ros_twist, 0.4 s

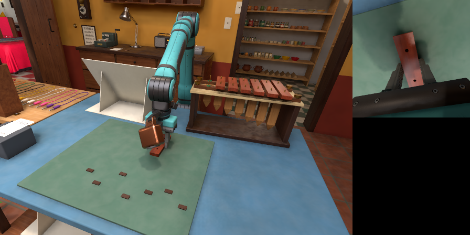R 729 -114 803, 0 0 -100, 29 96 0, 36. Base. Camera 1351 -55 1248, -88 -1 -47, -3 100 4

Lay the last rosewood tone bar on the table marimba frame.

twist: {linear: {x: 0.000, y: -0.001, z: 0.032}, angular: {x: 0.00, y: 0.00, z: 0.00}}
gripper: {position: 0.030}
cmd_vel: {linear: {x: 0.000, y: 0.000}, angular: {z: 0.000}}
